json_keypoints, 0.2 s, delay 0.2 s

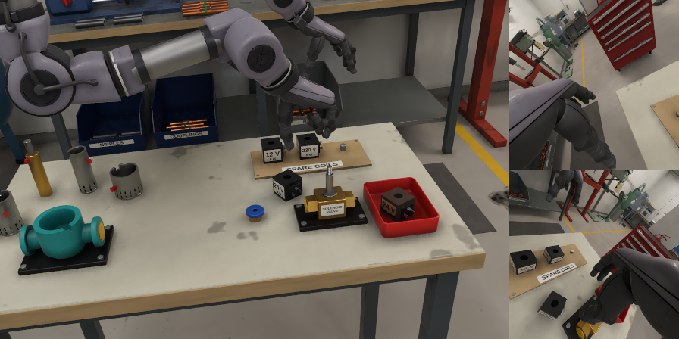R 455 -269 138, 0 -1 -100, 97 26 0, 59, tips 15 10 124, 24 83 125, 5 84 125, -11 40 66, -27 37 59. L 623 2 134, 0 0 -100, -100 0 0, 96, tips 15 12 123, 26 -105 124, 5 -106 125, -16 -106 122, -40 -102 103. Camera 156 -1024 589, 21 82 -54, 95 -30 -8
{"right": {"points": [455.0, -268.4, 257.8, 417.4, -279.7, 137.7, 493.5, -259.1, 137.8], "thumb": [14.6, 9.7, 124.1], "index": [23.8, 83.4, 124.9], "middle": [5.0, 83.9, 124.9], "ring": [-11.3, 40.0, 66.0], "little": [-27.0, 37.3, 59.5]}, "left": {"points": [622.8, 1.7, 253.9, 564.7, 1.7, 133.9, 680.7, 1.8, 133.8], "thumb": [15.0, 12.0, 123.1], "index": [25.9, -105.4, 124.4], "middle": [5.0, -106.2, 125.3], "ring": [-16.1, -106.3, 121.7], "little": [-39.7, -102.0, 103.2]}}

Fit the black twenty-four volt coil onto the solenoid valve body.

{"right": {"points": [422.9, -239.8, 210.5, 384.7, -250.9, 90.7, 460.3, -229.4, 90.3], "thumb": [14.7, 9.8, 124.1], "index": [24.0, 84.2, 124.9], "middle": [5.0, 83.2, 124.9], "ring": [-11.3, 40.0, 66.1], "little": [-27.3, 37.2, 59.0]}, "left": {"points": [622.6, 1.5, 253.9, 564.7, 1.3, 133.9, 680.7, 1.6, 133.9]}}
